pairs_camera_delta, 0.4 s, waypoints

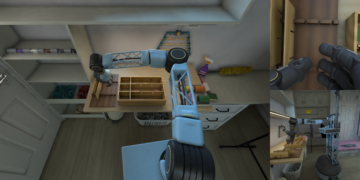R -236 -67 997, -3 35 94, 100 4 2, 10, tips 0 -17 176, 30 15 178, 0 16 178, -30 15 179. Base. Camera 882, 0 -62 -78

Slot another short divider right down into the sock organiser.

position x=-78 y=+9 z=+30 rotation rx=-13.6 ry=+6.1 rz=-4.8 grip=-1 thumb thumb_x=+0 thumb_y=+0 thumb_z=+0 index index_x=+0 index_y=+0 index_z=+1 middle middle_x=+0 middle_y=+0 middle_z=+0 ring ring_x=+0 ring_y=+0 ring_z=+0 | base forward=+0 left=+0 turn_left=+0.0
